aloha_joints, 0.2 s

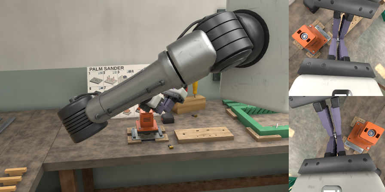R joints 65 38 -93 110 83 -37 -26, 435 -22 163, 0 71 -70, 100 0 0, 6. L joints 52 37 -76 111 77 -50 -27, 435 17 172, 1 -70 -71, -100 0 -1, 8. Torso joints 485. Base. Camera -254 717 564, 70 -63 -32, -67 -74 -2
[0.912, 0.645, -1.323, 1.936, 1.344, -0.870, -0.465, 0.08, 1.131, 0.672, -1.627, 1.919, 1.455, -0.642, -0.458, 0.06, 0.485, 0.000, 0.000, 0.000]

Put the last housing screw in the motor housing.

[0.912, 0.645, -1.323, 1.936, 1.344, -0.870, -0.466, 0.00, 1.131, 0.672, -1.627, 1.918, 1.455, -0.642, -0.458, 0.18, 0.485, 0.000, 0.000, -0.001]
